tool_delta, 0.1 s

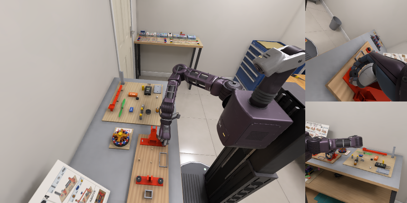R 96 718 459, -16 99 -1, 7 0 -100, 19, tips 11 22 104, 21 53 106, 5 55 105, -9 36 47, -18 35 43. Base. Camera 1614, 3 66 75, 100 -4 0

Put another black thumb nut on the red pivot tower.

R500500501500500500485t503512496i499495499m500493497r500499500l500500500 B500500500
